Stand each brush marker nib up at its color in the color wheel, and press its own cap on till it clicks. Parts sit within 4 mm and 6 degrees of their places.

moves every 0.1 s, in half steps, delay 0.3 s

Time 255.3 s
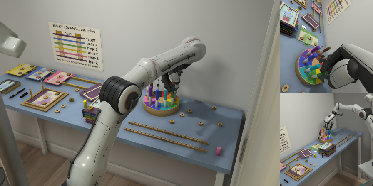C531 R538670539516598513440499580004t521552677i534576678m509580678r486561579l469559572e484612429

Rt502516495i499496498
hold
hold
hold
hold
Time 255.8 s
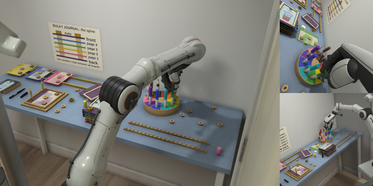C531 R538670539516598513440499580004t522553677i534575678m509581679r486561579l469559572e484612428

R500500498498500500500t500512496m500492496
R500498498t500505499i500498500m500497499
Rt500499500i500501500m500501500
Rt500499500i500501500
R500498498t500499500i500502500m500502500
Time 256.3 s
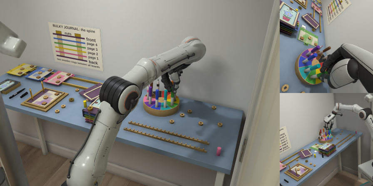C531 R538670539516598512440500580004t522553677i534576677m509580678r486561579l469559572e484612429

Rt500498500i500503500m500502500
Rt500495500i500506500m500505500r500499501l500499501
Rt499490499i500514500m500511499r500500505l501498505
Rt499487499i500516500m500513499r500498505l500498505
Rt499490500r500497510l501498508
Rm500504500r500499506l500499505
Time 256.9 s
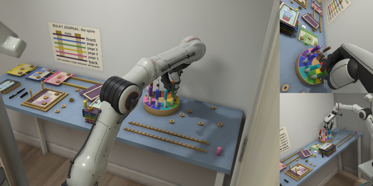C531 R538670539516598512440500580011t522549677i534580677m509584679r486560579l469559572e484613429

Rr500500505l500500504
Ri500501501r500500503l501500502
Rr500500503l501500502
Rl501500502
Rr500499502l501500502
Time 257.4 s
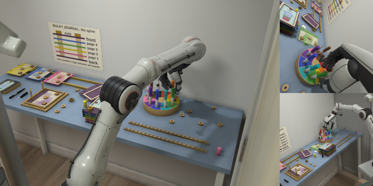C531 R538670539516598512440500580038t521536677i534595677m509596678r486558590l469556581e484613429

Rl501499502
hold
R498494496
R498484498
R494468498
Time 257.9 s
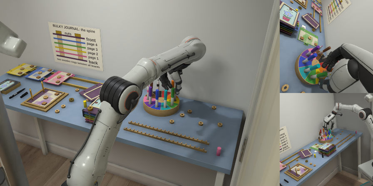C531 R538670539516598512440500580039t521536677i534596678m509596678r486557594l470556584e484613429

R484450496500504500500
R462444494500508500500
R426462492500512500500
R398488490500516500500
R388504488500520500500
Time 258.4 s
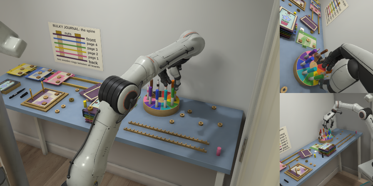C531 R536662538516598512442500581039t521536677i534596678m509596678r486557594l470555585e483612428

R388510488500522500500
R390516488500522502500
R390516488500522502500
R390516488500524502500
R388516488500526502500
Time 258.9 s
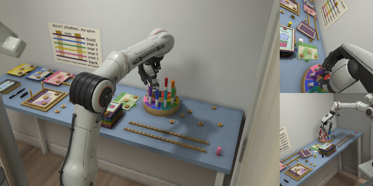C531 R508661536518598508457500590039t521536677i534596678m509596678r486557594l470555585e465601415

R390518488500526502500
R390518488502524502500
R392516490502524502500
R390516490500524502500
R392516490500524502500
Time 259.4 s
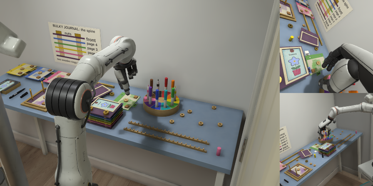C531 R479667533519598503479501598039t521536677i534596678m509596678r486557594l470555585e454597400

R390520488500524502500
R392520488500522502500
R394524490498520502500
R402528490498516502500
R418532492500512502500
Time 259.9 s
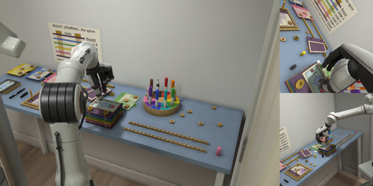C531 R449672531519598500502500600039t521536677i534596678m509596678r486557594l470555585e451597395

R448534494500508502500
R476526496500506502500
R494514498
hold
hold
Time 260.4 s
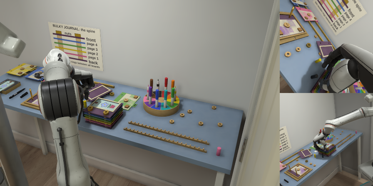C531 R428680529519598497515500599039t521536677i534596678m509596678r486557594l470555585e448597399

hold
hold
R504510498t500503500i500497500m500498500
R506524496t500506500i500494500m500495500
R506536496i500494500
R504538498500500502500t500506500i500493500m500495500
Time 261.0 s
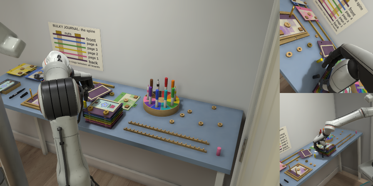C531 R427681529518598497515500599039t521536677i534596678m509596678r486557594l470555585e448597400

R502538498t500505500i500493500m500495500
R502532498t500505500i500493500m500495500
R502522498t500505500i500493500m500495500
R500514498t500505500i500493500m500495500
Rt500505500i500493500m500495500
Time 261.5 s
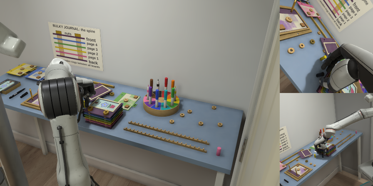C531 R428690529517598496515501599023t521544677i534587679m509590678r486557594l470555585e447598402

Rt500505500i500493499m500495500
Rt500505500i500494499m500495500
Rt500502499i499498499m500499499
Rt501508497i499497499m500497498r500501498l500500499
Rt501513495i498495498m500495497r500500496l500500496
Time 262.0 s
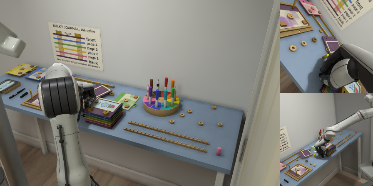C531 R428694528517598497515501599008t521551677i534577679m509582678r486557594l470555585e447598403

R502498500t502516495i498492497m499493497r500500496l501500496
R502488500r500500496l501501496
R502474498t501514496m499492497r500500496l501501496
R504450498r500500496
R504432500502498500500r500501496l501501497
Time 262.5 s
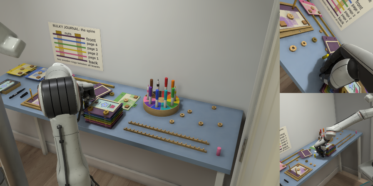C531 R428694528517598497515501599004t522553676i534575678m509582678r486557590l470555582e447598403

R508412504m500492496r500501496l500501497
R514402506
R522398508r499501496l500501497
R528400510500500502500
R540406516
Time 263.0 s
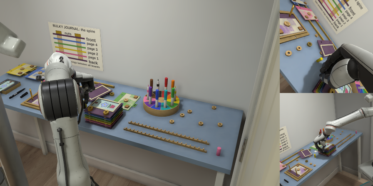C531 R429680529517599498514500599003t522554676i534574678m508581678r486558585l470557576e448597399

R554416520t500513496i498494498r500502498l500501498
R572434528
R586456532502502502500
R594480536r499502499
R598494536502500500500
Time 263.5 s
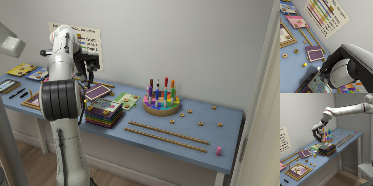C531 R438654533516599498514500599003t522554676i534574678m508581678r486559581l469558573e449597399

R598504538502500500500
R598504538
R598504538
R598504536504500500500
R596504536
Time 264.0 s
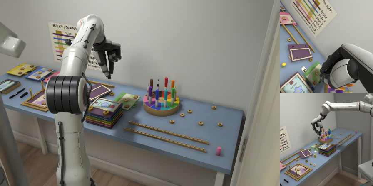C531 R463649543514599498514500599003t521554676i533574678m508581678r485561579l469559572e451598407

R598502536
R598504536502500500500
R596504536
R598508536504502500500
R596514536
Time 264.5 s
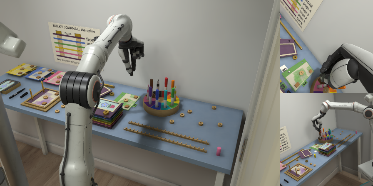C531 R489650554513599499514499599003t521554676i533574678m508581678r485561579l469559572e458602420

R588526532
R574536528502500500500
R546538516
R520532506
R502516498
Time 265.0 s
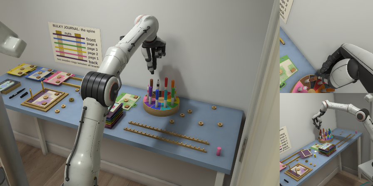C531 R515654564512599500515498599003t521554676i533574678m508581678r485561579l469559572e469611436

R500502498
hold
Rt499513495i499495498
R498498496502500500500
R498498496504500502500
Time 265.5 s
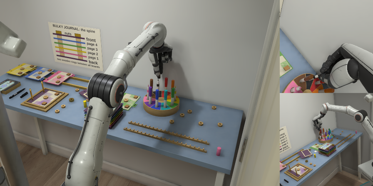C531 R522661566512599501515498599003t521554676i533574678m508581678r485561579l469559572e472614439

R498498496504500504500
R498502498502500504500t499509497i499498499m500494497
R498502498502500504500
R498506496
R500508496
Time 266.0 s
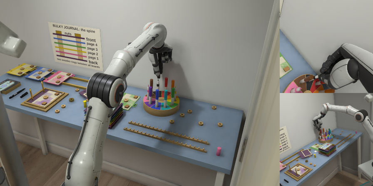C531 R521662566511599502515496599003t521554676i534574678m508581678r485561579l469559572e472613437

R500508498
R500508498
R500510496
R500508496
R500508496
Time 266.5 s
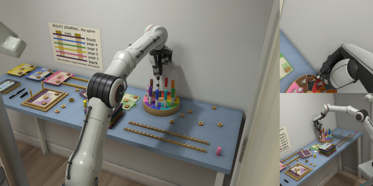C531 R521664566509600503515495599003t520553676i533574678m509582678r485561579l469559572e472613437

R498510498t500509498m500493497
R498510498
R500508498
R500508496
R500510496
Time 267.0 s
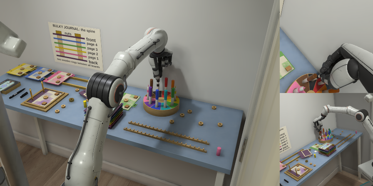C531 R521667566509600503515496599004t520553676i533574678m509582678r485561579l469559572e472613437

R500510498
R500508498
R500510496
R500512496t501510497
R500516498t501512496i499496499m500492497
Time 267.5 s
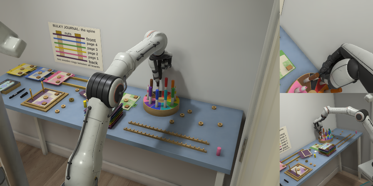C531 R521670566509600503515495599004t520553676i533574678m509582678r485561579l469559572e472612436

R500520498t501514495m500491496
hold
R500498498500500500500t501513496
Rm499492497
hold
